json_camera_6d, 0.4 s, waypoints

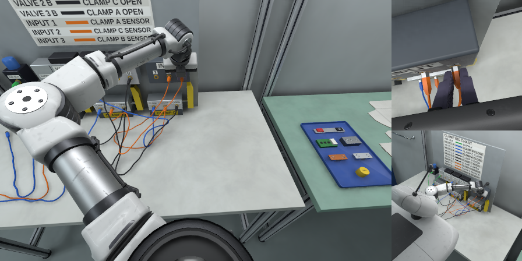R -56 -214 700, -3 19 98, 100 -5 5, 12. Base. Head -4 48. Camera 602, 0 -67 -74
{"arm": {"position": [-0.056, -0.214, 0.700], "rotation": [-0.060, -0.979, 0.192, 0.998, -0.052, 0.045], "gripper": 0.012}, "base": [0.000, 0.000, 0.000], "head": [-0.070, 0.838]}

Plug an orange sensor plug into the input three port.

{"arm": {"position": [-0.056, -0.212, 0.699], "rotation": [-0.060, -0.980, 0.190, 0.998, -0.053, 0.045], "gripper": 0.028}, "base": [0.000, 0.000, 0.000], "head": [-0.070, 0.837]}
